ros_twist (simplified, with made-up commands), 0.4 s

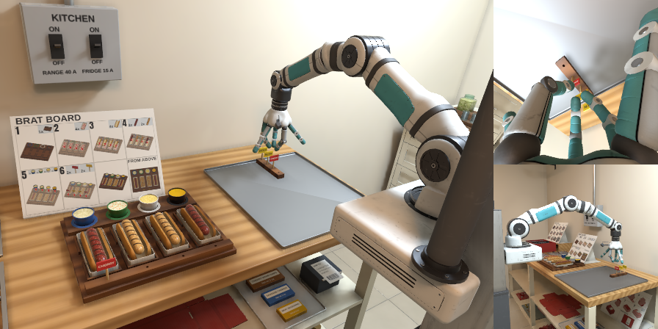R 755 -77 126, 0 1 -100, 100 0 0, 18, tips 0 -17 146, 113 -37 129, 10 14 147, -10 14 147, -113 -37 129. Base. Camera -286 756 688, 74 -51 -44, -53 -84 9

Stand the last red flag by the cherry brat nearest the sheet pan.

twist: {linear: {x: 0.017, y: -0.034, z: -0.023}, angular: {x: 0.00, y: 0.00, z: 0.00}}
gripper: {position: 0.018}
thumb: {thumb_x: 0.000, thumb_y: 0.000, thumb_z: 0.000}
index: {index_x: 0.000, index_y: 0.000, index_z: 0.000}
middle: {middle_x: 0.000, middle_y: 0.000, middle_z: 0.000}
ring: {ring_x: 0.000, ring_y: 0.000, ring_z: 0.000}
little: {little_x: 0.000, little_y: 0.000, little_z: 0.000}
cmd_vel: {linear: {x: 0.000, y: 0.000}, angular: {z: 0.000}}
